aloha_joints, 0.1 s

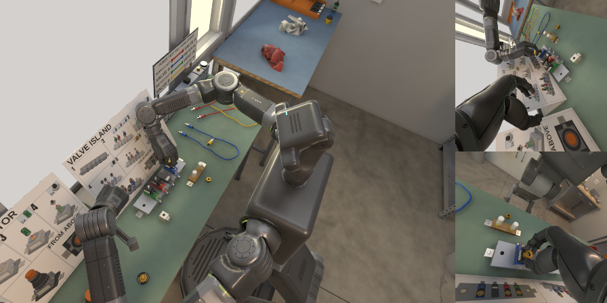R joints 92 17 -103 69 128 -92 -114, 440 -67 100, 0 -1 -100, -95 31 -1, 13, tips 14 33 124, 24 61 125, 6 61 124, -10 40 63, -21 39 56. L joints 61 69 -46 117 97 -64 -56, 449 239 218, 46 1 -89, -2 100 0, 50, tips 15 -15 124, 24 -79 126, 6 -79 125, -10 -40 66, -22 -39 59. Torso joints 290. Base. Camera 92 487 1065, 14 -59 -79, -89 -43 17
[1.064, 1.196, -0.810, 2.034, 1.693, -1.113, -0.976, 0.52, 0.015, -0.015, 0.124, 0.024, -0.079, 0.126, 0.006, -0.079, 0.125, -0.010, -0.040, 0.066, -0.022, -0.039, 0.059, 1.600, 0.300, -1.795, 1.199, 2.230, -1.614, -1.985, 0.14, 0.014, 0.033, 0.124, 0.024, 0.061, 0.125, 0.006, 0.061, 0.124, -0.010, 0.040, 0.063, -0.021, 0.039, 0.056, 0.290, 0.000, 0.000, 0.000]

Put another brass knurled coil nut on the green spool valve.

[1.064, 1.198, -0.809, 2.034, 1.694, -1.114, -0.976, 0.52, 0.015, -0.015, 0.124, 0.024, -0.079, 0.125, 0.006, -0.079, 0.125, -0.010, -0.040, 0.066, -0.021, -0.039, 0.059, 1.614, 0.464, -1.802, 1.377, 2.275, -1.307, -1.576, 0.00, 0.018, 0.049, 0.118, 0.022, 0.053, 0.122, 0.005, 0.055, 0.122, -0.010, 0.040, 0.060, -0.020, 0.039, 0.055, 0.290, 0.000, 0.000, 0.000]
